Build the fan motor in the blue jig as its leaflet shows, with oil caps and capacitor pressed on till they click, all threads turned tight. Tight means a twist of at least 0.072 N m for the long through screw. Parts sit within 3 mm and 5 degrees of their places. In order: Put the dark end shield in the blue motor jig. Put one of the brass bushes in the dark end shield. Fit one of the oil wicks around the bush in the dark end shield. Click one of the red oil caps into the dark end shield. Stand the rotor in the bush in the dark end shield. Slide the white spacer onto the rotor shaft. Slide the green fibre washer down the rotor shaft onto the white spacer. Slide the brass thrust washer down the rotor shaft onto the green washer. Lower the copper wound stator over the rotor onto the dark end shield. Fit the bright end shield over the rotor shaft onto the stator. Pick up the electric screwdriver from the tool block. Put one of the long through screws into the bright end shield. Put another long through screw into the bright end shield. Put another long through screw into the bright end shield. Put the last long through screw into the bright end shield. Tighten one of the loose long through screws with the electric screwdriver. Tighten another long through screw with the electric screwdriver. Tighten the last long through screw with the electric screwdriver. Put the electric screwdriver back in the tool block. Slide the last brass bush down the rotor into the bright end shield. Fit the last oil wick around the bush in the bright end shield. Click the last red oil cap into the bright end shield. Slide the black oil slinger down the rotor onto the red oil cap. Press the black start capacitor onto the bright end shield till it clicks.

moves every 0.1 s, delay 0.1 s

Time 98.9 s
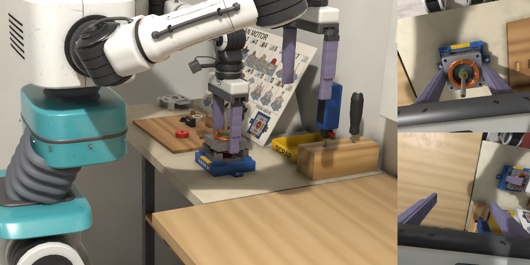C518 R558582572500600500458500591128e531526503 L520631619500600500460500591080e474554678

L499500500
hold
L499499500500500500500
L499501500500500500510
L500501500500500500508
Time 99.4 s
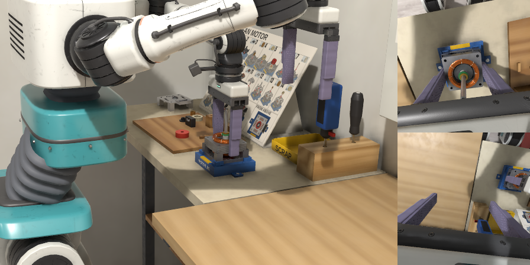C518 R558582572500600500458500591128e531526503 L520632619500600500460500591080e474555678

hold
hold
hold
hold
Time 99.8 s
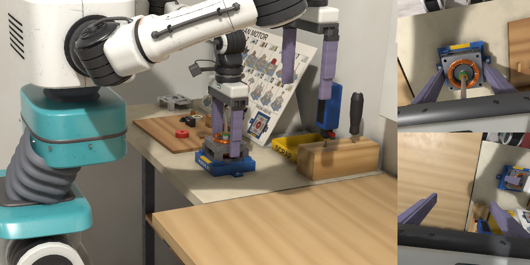C518 R558582572500600500458500591128e531526503 L520632619500600500460500591088e475555678

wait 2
R505500509500499500460 L500490500
R511500519500499500460 L500477500
R517500530500498500460 L500463500
R523499539500497500500 L500454500
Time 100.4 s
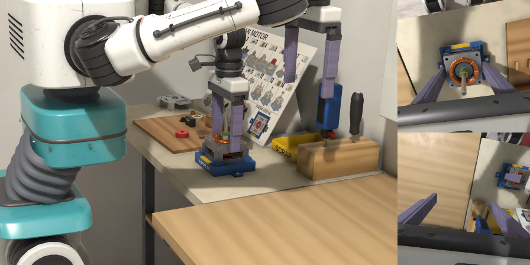C518 R560582576500600500457500590128e533526507 L520628619500600500460500591088e474552678

R526500544500497499460 L499449503
R526500544500497499478 L498451508
R524499541501497499500 L496466515500498500500
R522499538501498499500 L493481522500496500500
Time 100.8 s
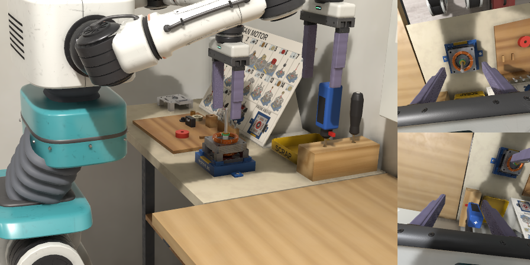C518 R570582592499600499454500589088e534527531 L520609619500600500460500591088e472542679

R519500532500498498500 L493491524500493500500
R515500524500498498500 L494499523500488501500
R511500516 L493504524500485501514e485499515
R506500508 L490508533500483500500e477500521
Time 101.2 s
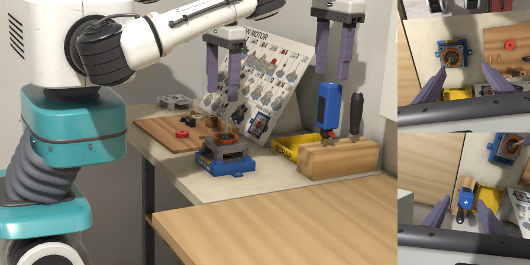C518 R579581608499600500450500587066e529531555 L517601630500600500449500586088e466540686

L488510542500482500500
L487511546500482500500
L487511546500483501500
L487511547501483501500
